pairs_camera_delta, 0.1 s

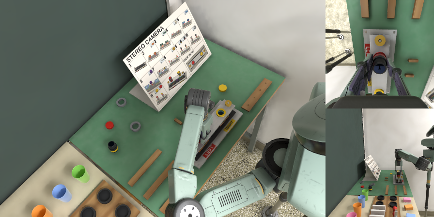R 145 101 1206, 11 53 84, -77 -49 41, 36. Base. Camera 2007, -11 -53 -84

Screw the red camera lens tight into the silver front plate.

position x=+1 y=+1 z=+0 rotation rx=+3.1 ry=+14.7 rz=+23.1 grip=-10 | base forward=+0 left=+0 turn_left=+0.0
